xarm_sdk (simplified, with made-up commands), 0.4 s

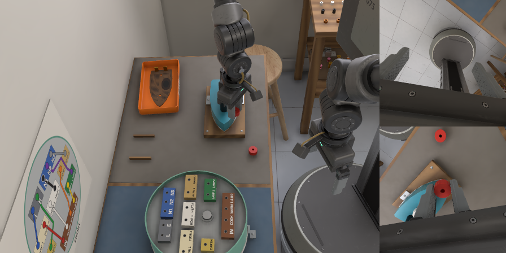R 447 -142 912, 1 0 -100, 78 62 1, 27. L 347 202 1052, 0 0 -100, 0 -100 0, 110. Base. Camera 712 675 1930, -9 -62 -78, -96 27 -10
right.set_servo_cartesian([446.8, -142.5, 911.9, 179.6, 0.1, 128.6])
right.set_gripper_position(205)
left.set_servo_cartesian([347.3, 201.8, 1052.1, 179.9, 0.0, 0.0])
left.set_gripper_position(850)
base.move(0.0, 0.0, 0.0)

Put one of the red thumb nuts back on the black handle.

right.set_servo_cartesian([454.8, -219.4, 970.6, 179.9, 0.1, 154.9])
right.set_gripper_position(90)
left.set_servo_cartesian([347.3, 201.5, 1052.0, 180.0, 0.0, 0.0])
base.move(-0.2, 0.0, 0.0)
